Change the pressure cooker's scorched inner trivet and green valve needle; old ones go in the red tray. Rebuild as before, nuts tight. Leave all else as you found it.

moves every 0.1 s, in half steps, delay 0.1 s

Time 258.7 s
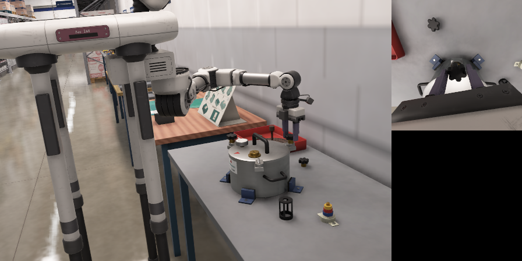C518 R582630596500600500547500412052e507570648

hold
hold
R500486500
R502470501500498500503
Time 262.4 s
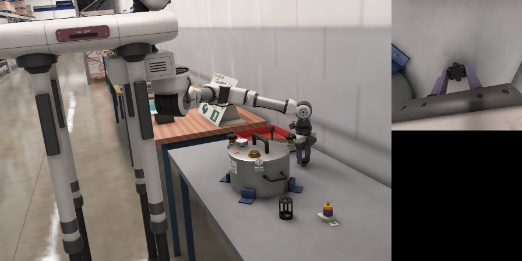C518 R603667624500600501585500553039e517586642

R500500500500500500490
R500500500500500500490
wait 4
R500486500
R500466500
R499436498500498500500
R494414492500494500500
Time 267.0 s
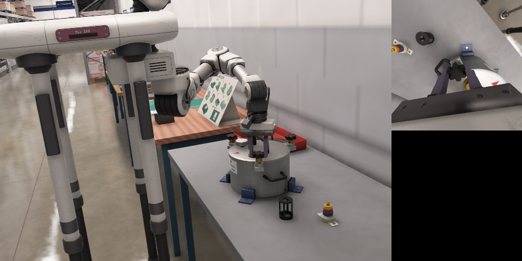C518 R543628552500600500407500536038e519550638

hold
R502502501500548500500
R502502501500596500500
R502502501500616500500e502528507
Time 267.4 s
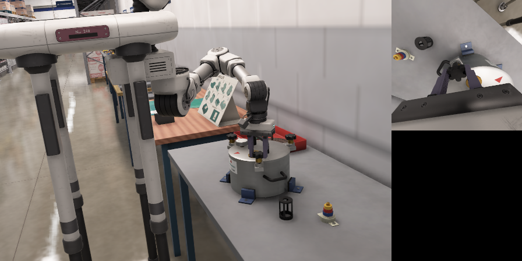C518 R543628552500600500417500556038e519551638

R502502501500618500500
R502502501500618500500
R502502501500618500500
R502502499500620500500
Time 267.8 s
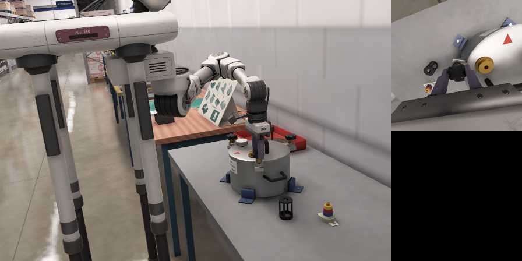C518 R543628553500600500500500600038e520557639

R502502499500620500500
R502502499499618502500e505526504
R502502499499618502500
R502502499500620500500
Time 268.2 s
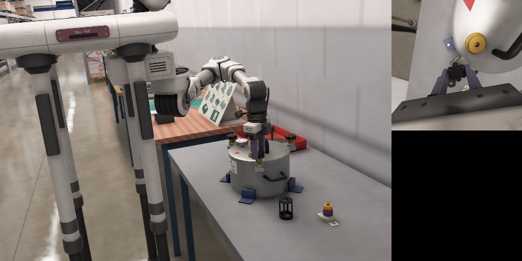C518 R543628553500600500577500564038e520561640

R501502498500620500500
R501502498499618502500
R501502496499618502500
R501502496500620500500e507522498
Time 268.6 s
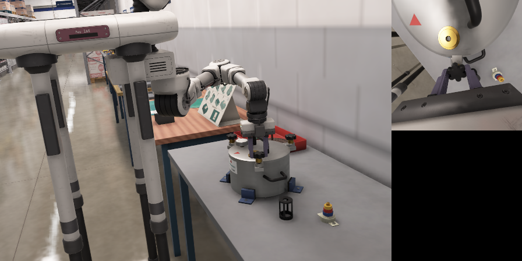C518 R543628553500600500600500494038e520563641

R501502498500620500500
R499502498500618500500
R499502498500618500500
R499502498500620500500
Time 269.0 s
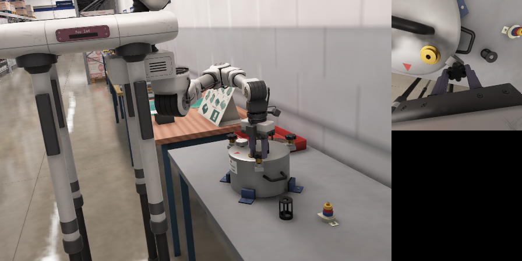C518 R543628553500600500550500413038e520567641

R499502498500620500500e504518499
R499502498500620500500
R499502498500618500500
R498502499500618500500
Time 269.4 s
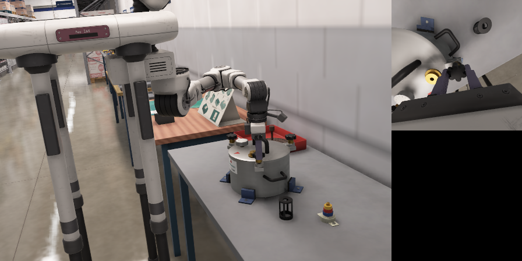C518 R543628553500600500466500406038e521570641

R498502499500612500512
R498502499500572500500
hold
hold
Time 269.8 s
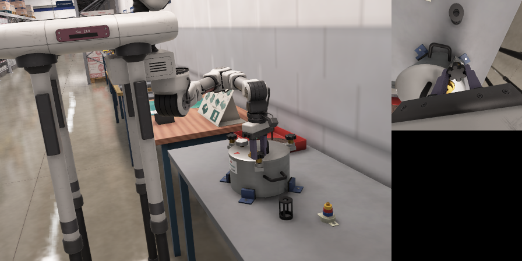C518 R543628552500600500423500436045e521571641

hold
hold
R500500500500494500500
R500500500500452500500e500502500
R500500500500408500500
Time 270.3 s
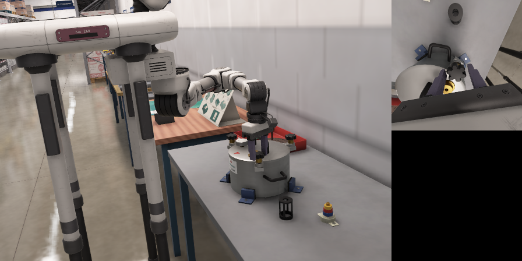C518 R543629552500600500424500435050e521571641

R500500500500388500500
R499500502500384500500
R499500502500382500500
R500500500500382500500e500492500
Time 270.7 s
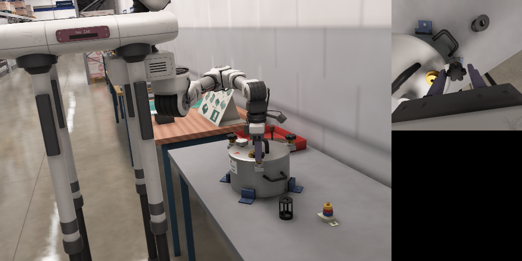C518 R543629553500600500489500401050e521569641

R500500500500382500500
R500500500500382500500
R500500500500384500500
R500500500500384500500
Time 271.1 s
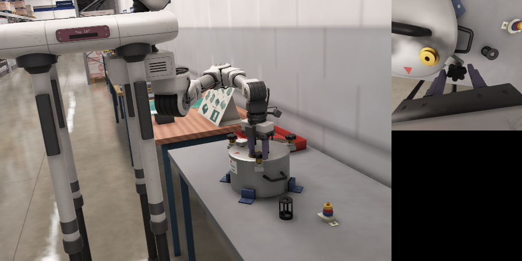C518 R543629553500600501577500436050e521566640

R500500500500382500500
R500500500500382500500e500492500
R500500500500382500500
R500500500500384500500
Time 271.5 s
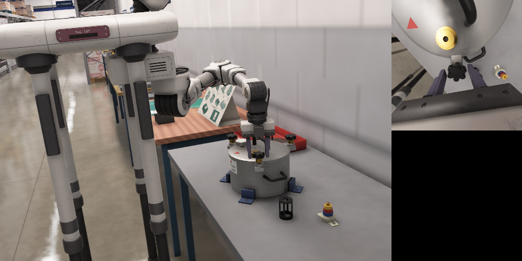C518 R543629553500600501600500507050e521564640

R500500500500384500500
R500500500500382500500
R500500500500382500500
R500500500500382500500
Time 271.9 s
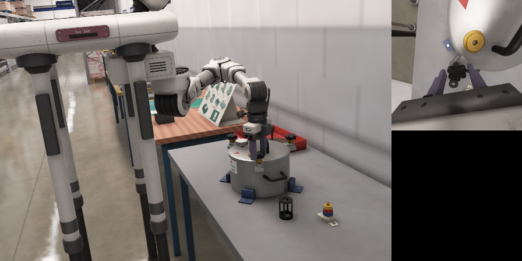C518 R543629553499600501558500581050e520560640

R500500500500384500500e496486499
R500500500501384498500
R500498500500382500500
R500498500500382500500
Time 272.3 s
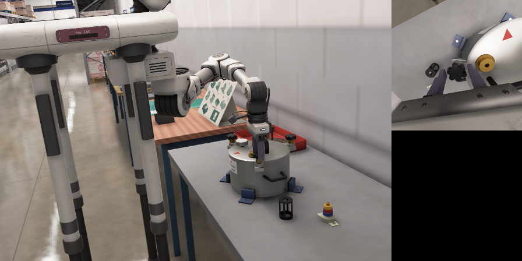C518 R543629553500600500465500594050e519555639

R500500500500384500500e499484496
R500500500502392501460
R500500500500430500460
R500500500500474500460
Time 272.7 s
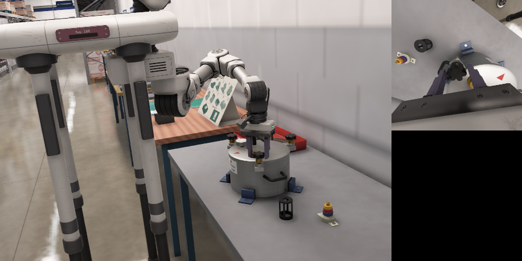C518 R543629553500600500408500540050e519551638

hold
R500500500500500500460
R500500500500500500490
R500500500500500500490
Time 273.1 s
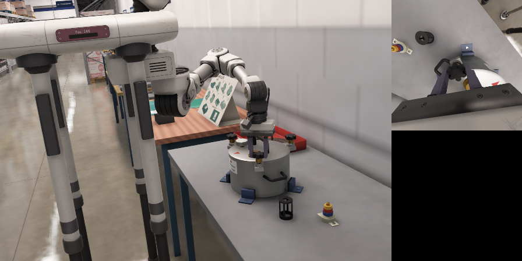C518 R543629553500600500406500535038e519551638

R500500500500502500490
hold
R500500500500500500500
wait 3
R500502500500548500500
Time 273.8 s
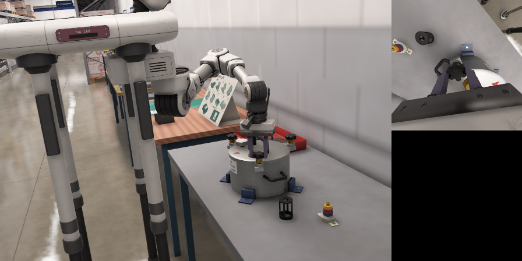C518 R543629553500600500406500535038e519551638

R500502500500596500500
R500502500500616500500
R500502500500618500500e502526507
R500502500500618500500
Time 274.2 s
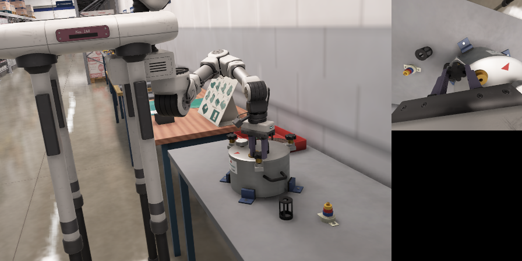C518 R543629553500600500439500580038e519554639

R500502500500618500500
R500502500500618500500
R500502500499618502500e503524503
R500502500499618502500
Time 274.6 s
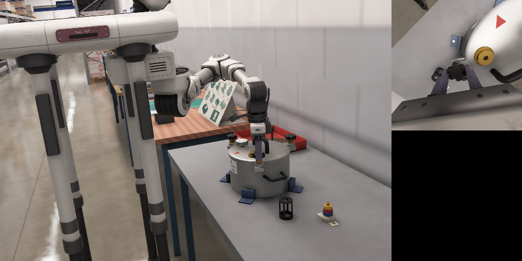C518 R543629553500600500522500597038e520558640

R500502500500618500500
R500502500500618500500
R499502502499618502500
R499502502499616502500e501520502
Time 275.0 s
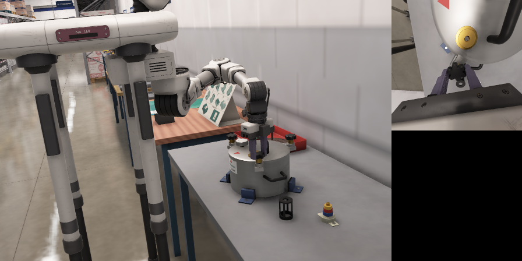C518 R543629553500600500594500535038e520563640

R500502500500616500500
R500502500500618500500
R500502500499618502500
R500502500500618500500e502518501
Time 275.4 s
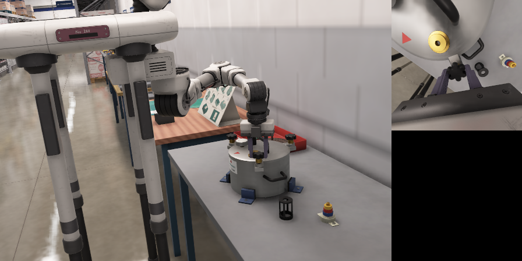C518 R543629553500600500592500461038e520565641

R500502500500618500500
R500502500500618500500
R500502500500616500500
R500502500500616500500e502516501
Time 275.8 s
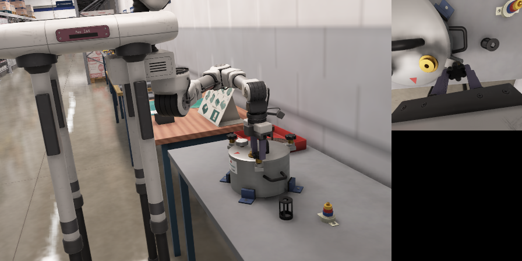C518 R543629553500600500529500404038e520568641

R500502500500618500500
R500502500500618500500
R500502500500610500512
R500502500500570500500
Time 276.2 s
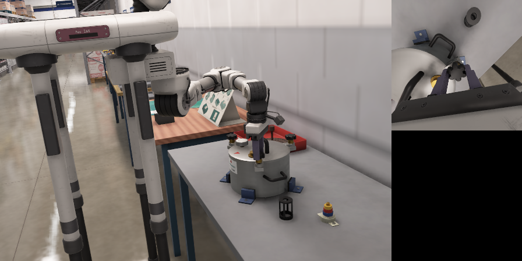C518 R543629553500600500437500422038e521571641

hold
hold
R500500500500492500500
R500500500500452500500e500502500
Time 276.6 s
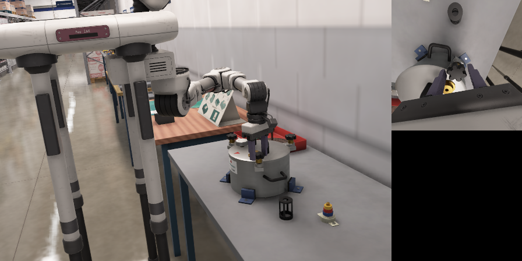C518 R543629553500600500423500437050e521571641

R500500500500408500500
R500500500500386500500
R500500500502382501500
R500500500502382501500
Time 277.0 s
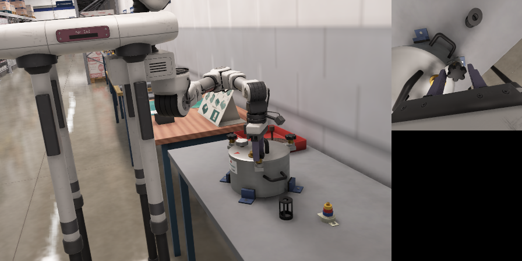C518 R543629553500600500479500402050e521569641

R500500500500384500500e499492502
R500500500498384499500
R500500500500382500500
R500500500500382500500
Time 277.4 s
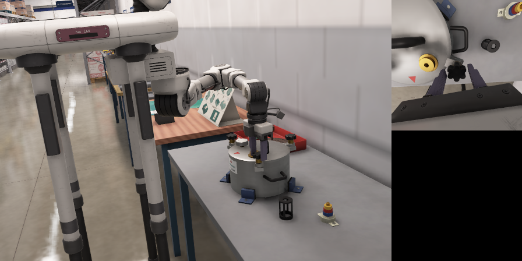C518 R543629553500600500561500421050e521567641

R500498500500384500500
R499498502500384500500e498490499
R500500500500382500500
R500502500500382500500
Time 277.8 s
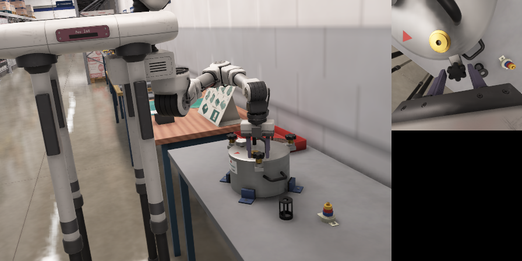C518 R543629553500600500600500496050e520564640

R500500500500382500500
R500500500500382500500
R500500500500384500500e501488498
R500500500502384501500
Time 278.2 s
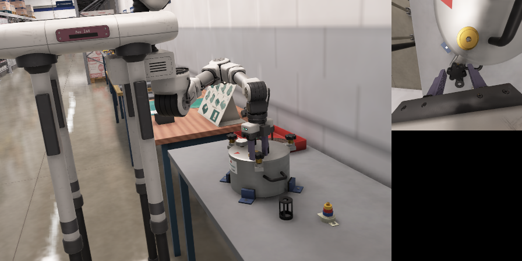C518 R543629553500600500574500567050e520561640

R500500500500382500500
R500500500500382500500
R500500500500384500500
R500500500500384500500e499486496
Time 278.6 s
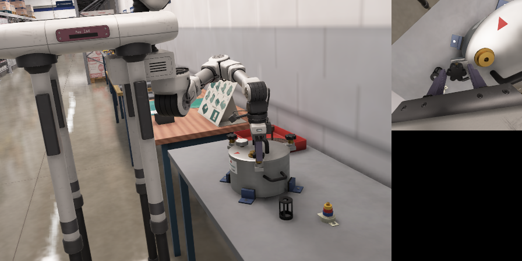C518 R543629553499600500497500600050e520558640

R500500500502382501500
R500500500500382500500
R500500500501390498460
R500500500500432500460
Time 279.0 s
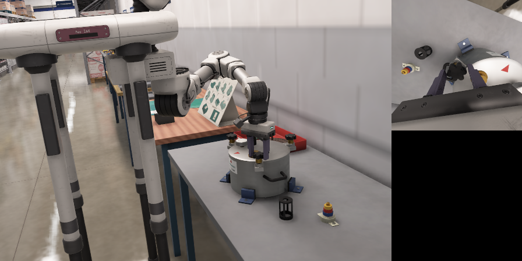C518 R543629553500600500415500553050e519553639

R500500500500476500460
R500500500500496500460
R500500500500500500490
R500500500500500500490
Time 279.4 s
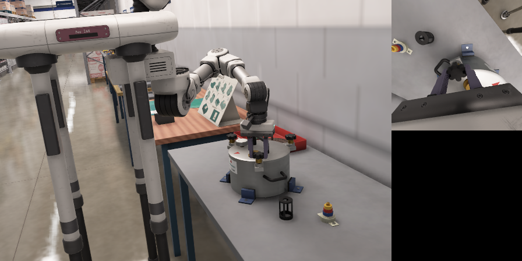C518 R543629553500600500406500535039e519552639

R500500500500500500490
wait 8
R500500500500550500500e501514502
R500500500500598500500
R500500500500616500500
R500500500500616500500
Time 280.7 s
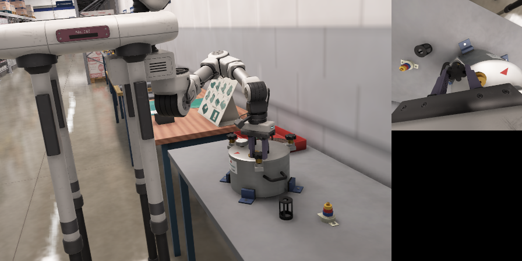C518 R543629553500600500440500580039e519555639

R500500500500616500500e503524505
R500500500500618500500
R500500500500618500500
R500500500500618500500
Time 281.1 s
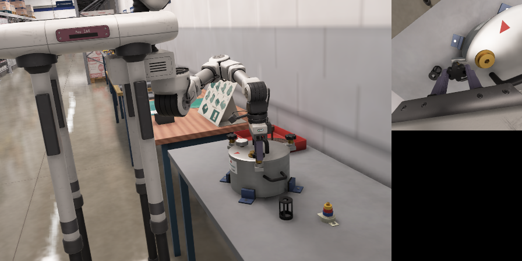C518 R543629553500600500522500597039e520559640

R499500502500618500500
R499500502500618500500e501520502
R499500502500616500500
R499500502500616500500
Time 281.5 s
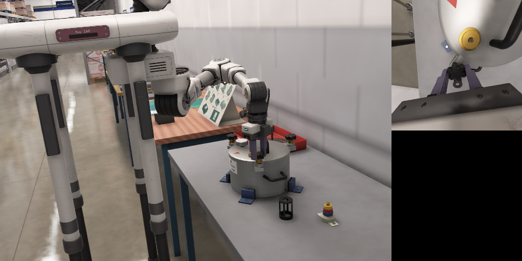C518 R543629553500600500589500545039e520563640

R499500502500618500500
R499500502500618500500e502518501
R499500502500618500500
R499500502500618500500
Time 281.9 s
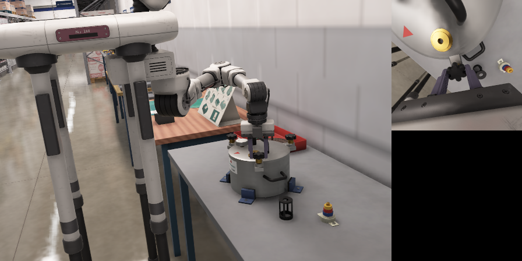C518 R543629553500600500592500461039e521566641

R499500502500618500500
R500500500500616500500
R500500500500616500500e502516501
R500500500500618500500
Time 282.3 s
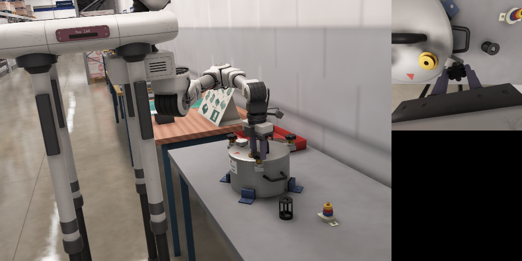C518 R543629553500600500530500404039e521569641

R500500500500618500500
R500500500500618500500
R500500500500618500500
R500500500500610500512e499514502
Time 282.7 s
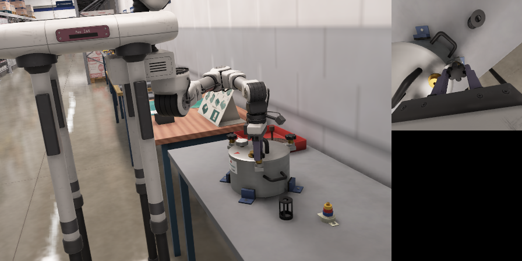C518 R543629553500600500445500416039e521570641

R500500500500568500500
R500500500500524500500
hold
hold
